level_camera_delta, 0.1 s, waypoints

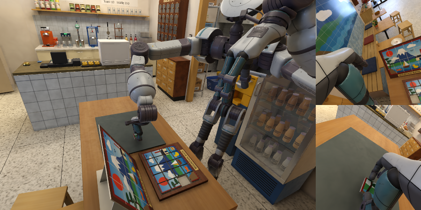R -92 621 774, 0 100 2, -36 -2 93, 23, tips 25 28 134, 26 87 135, 9 55 80. L 220 162 421, 0 100 0, 75 0 66, 119, tips 22 14 152, 30 -130 154, 6 -130 154. Base. Camera 666, 2 47 88, 100 -5 0

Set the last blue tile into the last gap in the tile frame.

R580500410500440499485t501513496i502488496m500500500 L500500500500500501500 B500500500
